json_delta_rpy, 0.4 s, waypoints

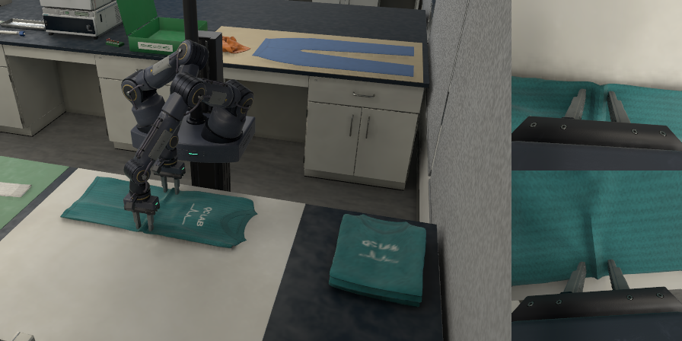R 302 12 16, 0 0 -100, 0 -100 0, 37. L 534 11 16, 1 0 -100, 0 -100 0, 37. Base. Camera 1796 743 1128, -82 -22 -53, -26 97 0

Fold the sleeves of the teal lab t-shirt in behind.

{"right": {"position": {"x": -0.1, "y": -0.4, "z": -2.5}, "rotation": {"roll": -0.1, "pitch": 0.1, "yaw": 0.0}, "grip": 0.29}, "left": {"position": {"x": 0.1, "y": 1.0, "z": -2.7}, "rotation": {"roll": -0.1, "pitch": 0.6, "yaw": 0.0}, "grip": 0.29}, "base": {"forward": 0.1, "left": -0.1, "turn_left": 0.0}}
